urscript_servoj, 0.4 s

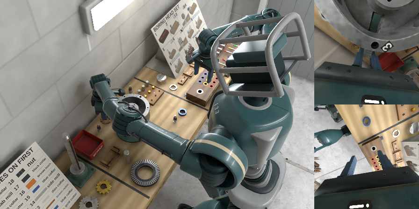R joints 102 75 -96 136 -84 91 165, 310 -269 199, 0 0 -100, 97 -23 0, 63. L joints 92 2 -120 41 -66 72 -114, 611 73 88, 2 1 -100, -50 86 0, 20. Torso joints 383. Base. Camera -70 725 1219, 35 -55 -76, -85 -53 0
servoj([1.7749, 1.3073, -1.6712, 2.3777, -1.4637, 1.5945, 2.8747]) # right
rq_move(109) # right
servoj([1.6083, 0.0303, -2.1018, 0.7191, -1.1503, 1.2544, -1.9980]) # left
rq_move(209) # left
set_torso([0.383])
set_base([0.000, 0.000, 0.0000])

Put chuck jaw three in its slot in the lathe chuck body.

servoj([1.7751, 1.3087, -1.6710, 2.3798, -1.4645, 1.5940, 2.8754]) # right
servoj([1.6169, 0.0392, -2.1017, 0.7505, -1.1507, 1.2514, -1.9805]) # left
rq_move(255) # left
set_base([0.000, 0.000, -0.0002])
